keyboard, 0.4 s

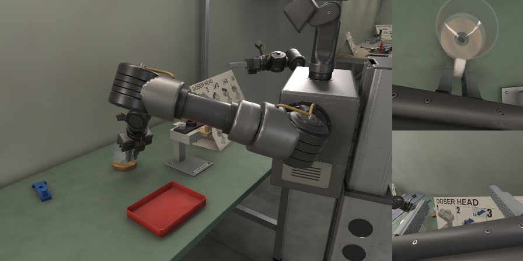R 154 241 1361, -100 7 -2, -1 17 99, 110. L -232 505 981, -27 90 35, 79 0 61, 15. Camera 570, 0 38 93, 100 0 0

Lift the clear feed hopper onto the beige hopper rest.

L> f3 x14
